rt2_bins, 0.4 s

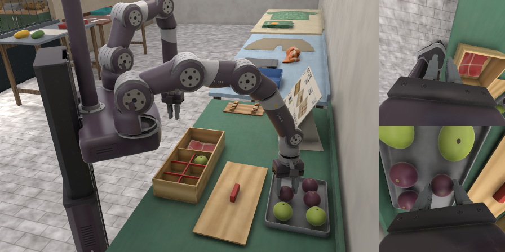R 540 -263 54, 1 -1 -100, -98 21 -1, 52. L 300 309 140, -1 0 -100, 80 -60 0, 22. Base. Camera -51 -1064 809, 26 85 -46, 95 -32 -4

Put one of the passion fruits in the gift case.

0 119 140 185 128 128 130 120 128 128 128 128 128 128 196 128 128 128
